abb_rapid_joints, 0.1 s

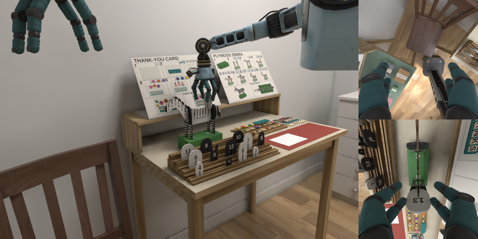R joints 80 62 -93 80 -93 78 -132, 516 -397 222, 0 -1 -100, 87 -49 0, 61, tips 19 -39 131, 19 38 131, -19 32 131, -19 -32 132. L joints 120 57 -107 89 -74 99 -59, 498 319 447, 0 0 -100, 0 -100 0, 112, tips 19 66 131, 19 -66 131, -19 -66 131, -19 66 131. Torso joints 848. Base. Camera 107 634 427, 45 -85 -26, -89 -45 -4
T_ROB_R: MoveAbsJ [80.2,61.6,-92.8,79.9,-92.9,78.2,-131.8], vmax, fine, tool0;
T_ROB_R: g_MoveTo 61.3;
T_ROB_R: Set_thumb [18.6,-39.0,131.3];
T_ROB_R: Set_index [18.6,38.4,130.8];
T_ROB_R: Set_middle [-18.6,32.4,131.5];
T_ROB_R: Set_ring [-18.6,-32.1,131.5];
T_ROB_L: MoveAbsJ [119.9,56.9,-107.0,89.2,-74.1,98.6,-58.9], vmax, fine, tool0;
T_ROB_L: g_MoveTo 111.7;
T_ROB_L: Set_thumb [18.6,66.1,131.0];
T_ROB_L: Set_index [18.6,-66.1,131.0];
T_ROB_L: Set_middle [-18.6,-66.1,131.0];
T_ROB_L: Set_ring [-18.6,66.1,131.0];
Set_torso [848.4];
Set_base [0.0,0.0,0.0];

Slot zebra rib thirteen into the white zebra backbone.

T_ROB_R: MoveAbsJ [78.3,60.8,-93.2,78.6,-93.3,75.8,-132.1], vmax, fine, tool0;
T_ROB_R: g_MoveTo 61.8;
T_ROB_R: Set_thumb [18.6,-39.2,131.3];
T_ROB_R: Set_index [18.6,38.8,130.8];
T_ROB_R: Set_middle [-18.6,24.7,130.4];
T_ROB_R: Set_ring [-18.6,-24.2,130.5];
Set_base [0.0,0.1,0.0];
